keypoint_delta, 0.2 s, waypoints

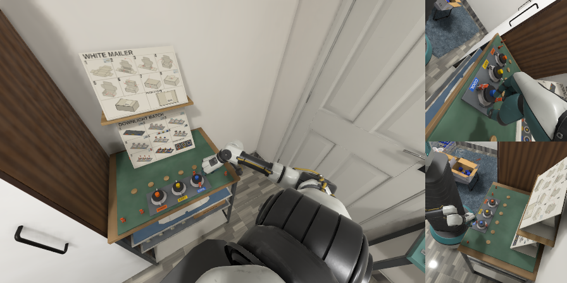R -23 639 451, -15 95 28, -91 -2 -42, 14, tips 15 26 124, 15 67 125, 7 44 74, -10 40 66, -22 39 59. Base. Head -43 42. Camera 753, 0 67 74, 100 0 0

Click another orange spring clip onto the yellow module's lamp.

R554501529500499501492498497t500500500i500500500m500500500r500500500l500500500 B500500500
